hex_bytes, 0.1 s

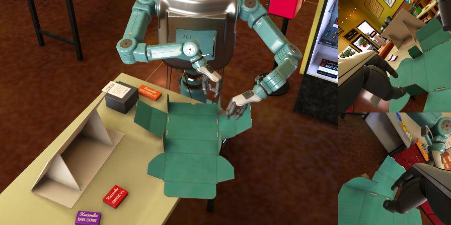R 176 1249 1367, -5 98 -21, 87 -6 -49, 17, tips 15 24 125, 15 69 126, 6 44 74. L 254 1234 1206, -30 94 -16, 87 34 36, 15, tips 15 -25 125, 16 -68 126, 6 -43 74. Base. Camera 1385, 0 71 71, 100 1 0

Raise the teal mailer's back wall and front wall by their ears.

8468177F87F07E87B8E3280783F7F38077BB7E78008008007DA7C182D7D27BE834F808017F27FF80080C7FF800800800800800800
